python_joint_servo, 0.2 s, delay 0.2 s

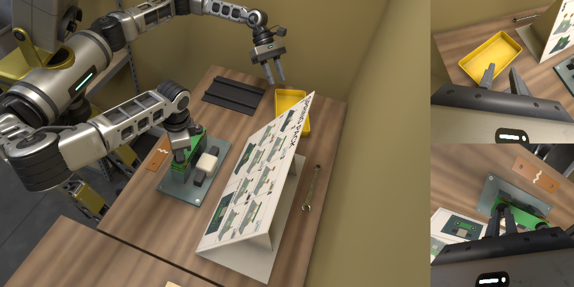R joints 119 22 -107 97 -64 82 32, 419 -54 125, 0 0 -100, -61 79 0, 12. L joints 95 68 -93 78 -60 52 -40, 584 361 116, 57 -48 -67, -65 -76 0, 32. Torso joints 360. Base. Camera 686 -518 823, -21 59 -78, 93 36 2
right.servo_j([2.069, 0.388, -1.859, 1.701, -1.125, 1.432, 0.561])
right.gripper.move(0.012)
left.servo_j([1.657, 1.190, -1.619, 1.362, -1.044, 0.908, -0.698])
left.gripper.move(0.032)
torso.move(0.360)
base.move(0.000, 0.000, 0.000)

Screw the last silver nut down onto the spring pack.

right.servo_j([2.170, 0.353, -1.987, 1.699, -1.024, 1.347, 1.453])
right.gripper.move(0.000)
left.servo_j([1.659, 1.191, -1.619, 1.363, -1.045, 0.909, -0.696])
